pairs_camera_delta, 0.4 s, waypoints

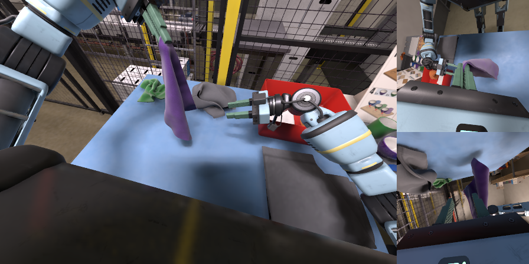R 117 -79 477, -90 4 43, -24 79 -56, 44. L -79 -214 304, 46 86 24, -75 24 61, 3. Base. Head 14 54. Camera 501, 0 -58 -81

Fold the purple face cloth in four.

R: position x=+0 y=+0 z=+0 rotation rx=+0.0 ry=+0.1 rz=+0.0 | L: position x=+0 y=+8 z=+9 rotation rx=-0.6 ry=+0.5 rz=+1.5 grip=-1 | base forward=+0 left=+0 turn_left=+0.0
